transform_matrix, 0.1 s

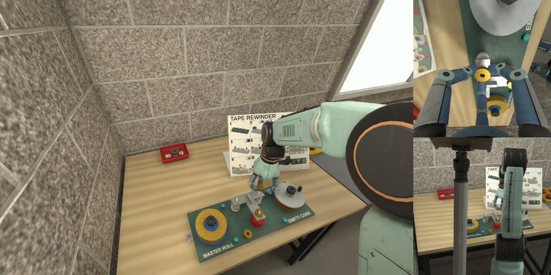R 453 -30 93, 0 0 -100, -96 29 0, 23, tips 0 -19 146, 18 10 146, -17 9 145. Base. Camera 64 205 619, 81 -5 -58, -6 -100 0
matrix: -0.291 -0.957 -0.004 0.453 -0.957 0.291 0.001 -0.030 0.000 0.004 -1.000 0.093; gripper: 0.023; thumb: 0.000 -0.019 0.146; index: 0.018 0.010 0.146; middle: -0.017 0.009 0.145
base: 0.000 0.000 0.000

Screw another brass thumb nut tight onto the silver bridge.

matrix: -0.291 -0.957 -0.004 0.453 -0.957 0.291 0.001 -0.030 0.000 0.004 -1.000 0.094; gripper: 0.008; thumb: 0.000 -0.004 0.139; index: -0.001 0.000 0.136; middle: 0.000 0.000 0.136
